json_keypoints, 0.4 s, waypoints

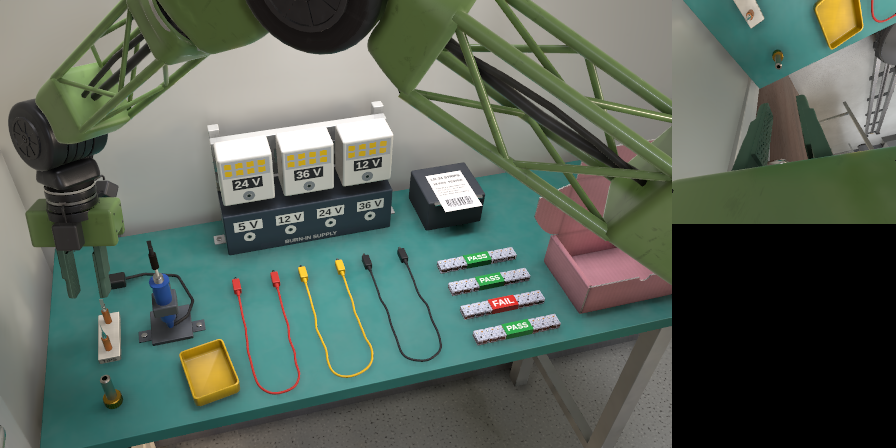R 1015 96 220, -13 26 -96, -89 -45 0, 32. Base. Camera 431 522 931, 32 -67 -67, -90 -43 0
{"arm": {"points": [1030.1, 64.5, 334.7, 1038.0, 107.4, 220.0, 991.8, 84.2, 219.8]}, "base": [0.0, 0.0, 0.000]}

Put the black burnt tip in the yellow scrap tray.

{"arm": {"points": [1062.7, -33.6, 354.9, 1052.7, 29.4, 249.9, 1009.0, 0.4, 249.8]}, "base": [-0.1, 0.2, 0.000]}
